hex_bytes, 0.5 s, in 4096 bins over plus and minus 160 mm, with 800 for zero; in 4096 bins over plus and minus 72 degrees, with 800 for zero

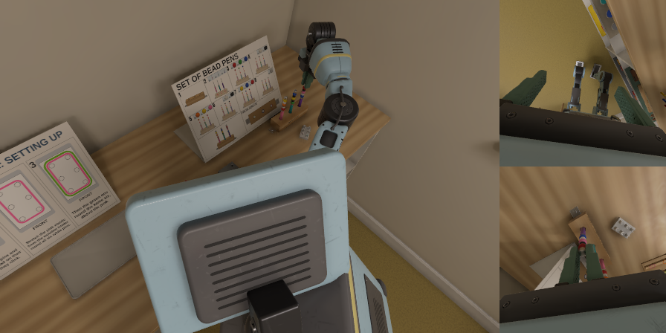R 277 802 909, -1 100 0, 45 1 -89, 11. L -127 697 -63, 0 100 0, 5 0 100, 110. Base. Camera 1741, 7 83 55, 100 -8 0

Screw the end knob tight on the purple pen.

804801800801806E8FEC4800800800800800800000800800800
